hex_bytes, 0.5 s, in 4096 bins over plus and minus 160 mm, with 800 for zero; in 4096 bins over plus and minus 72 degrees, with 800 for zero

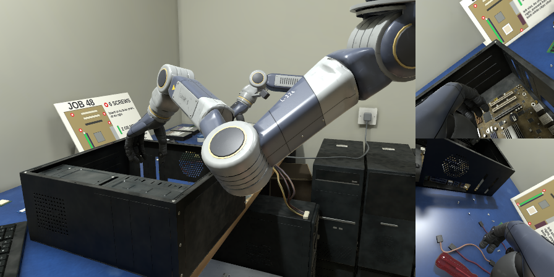R 82 288 1163, 0 100 0, -94 0 -33, 51, tips 15 13 124, 24 79 126, 6 79 125, -10 40 66, -21 39 60. L -153 252 836, 6 99 10, 87 0 -48, 44, tips 15 -17 124, 21 -76 125, 4 -76 125, -12 -77 122, -28 -79 110. Base. Camera 411, 0 24 97, 100 2 0

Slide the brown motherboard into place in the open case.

7C58389A480080080083A7FF8067FA7FF8047F980C7FC80080080A7FA8008008007F57DF9D98018098028A7800800800800800800800800800800800800800800800800800800
